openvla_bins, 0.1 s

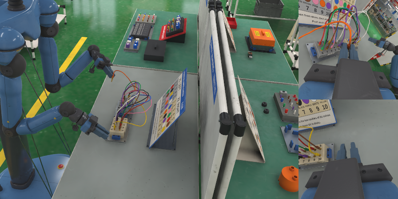R -213 172 1633, 78 57 28, -11 56 -82, 15. L -218 -140 1935, 54 70 -46, -61 -4 -79, 8. Base. Camera 1189, 6 -83 -56

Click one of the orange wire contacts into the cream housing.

128 128 128 128 128 128 42 127 143 115 131 129 126 1 128 128 128
